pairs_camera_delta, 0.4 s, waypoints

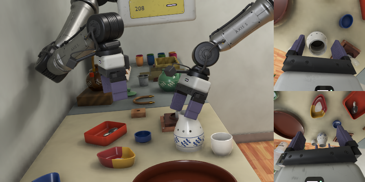R -61 1 853, 12 96 25, -33 -20 92, 94. L 138 57 923, -35 93 9, -34 -21 92, 80. Base. Camera 424, -10 -96 -26

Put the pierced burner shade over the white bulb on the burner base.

L: position x=+1 y=+8 z=+2 | base forward=-1 left=+0 turn_left=+0.0
